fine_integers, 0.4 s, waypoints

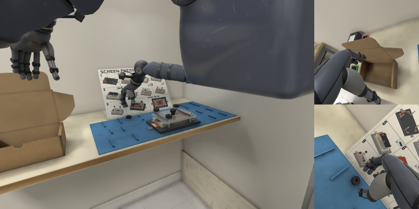R 661 62 74, -1 -1 -100, 94 35 -1, 42, tips 15 18 124, 23 76 125, 6 75 125, -10 40 66, -21 39 60. L 463 376 267, 0 0 -100, -81 -58 0, 96, tips 15 12 123, 21 -106 124, 4 -106 125, -13 -107 122, -28 -104 102. Camera -116 297 301, 85 -45 -27, -47 -88 -3
66087,6220,7435,-17889,-25774,177,4198,1549,1848,12386,2336,7552,12498,629,7539,12512,-965,4009,6573,-2120,3898,5953,46288,37564,26710,-27944,14318,-39,9600,1503,1197,12309,2111,-10564,12424,395,-10618,12530,-1256,-10691,12154,-2814,-10437,10222

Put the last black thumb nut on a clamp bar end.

66622,6525,1560,-17950,-25788,13,4250,1577,1813,12386,2330,7555,12487,625,7541,12509,-967,4012,6587,-2101,3904,5908,46322,37458,26754,-27940,14331,-32,9600,1501,1195,12310,2112,-10563,12425,394,-10616,12531,-1257,-10692,12153,-2815,-10436,10223
